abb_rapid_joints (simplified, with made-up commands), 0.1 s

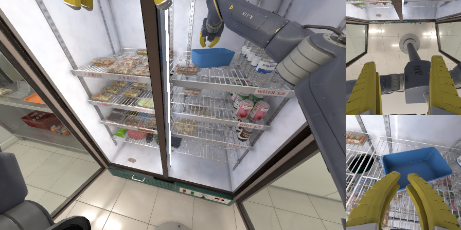R joints 107 8 -82 54 -144 83 23, 891 -42 358, 80 3 -60, 4 -100 0, 15. L joints 140 32 -79 100 -99 150 -154, 337 141 483, 0 0 -100, 4 -100 0, 110. Camera 103 15 475, 75 13 -65, 18 -98 0
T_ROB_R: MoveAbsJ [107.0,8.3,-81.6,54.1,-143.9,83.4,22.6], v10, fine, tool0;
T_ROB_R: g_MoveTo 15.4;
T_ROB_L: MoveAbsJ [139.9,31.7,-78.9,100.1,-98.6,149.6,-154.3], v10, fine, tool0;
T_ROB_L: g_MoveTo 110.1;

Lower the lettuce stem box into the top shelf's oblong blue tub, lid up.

T_ROB_R: MoveAbsJ [105.7,6.3,-82.9,49.0,-143.5,76.0,24.4], v300, fine, tool0;
T_ROB_R: g_MoveTo 14.4;
T_ROB_L: MoveAbsJ [139.9,31.7,-78.8,100.1,-98.5,149.5,-154.2], v10, fine, tool0;
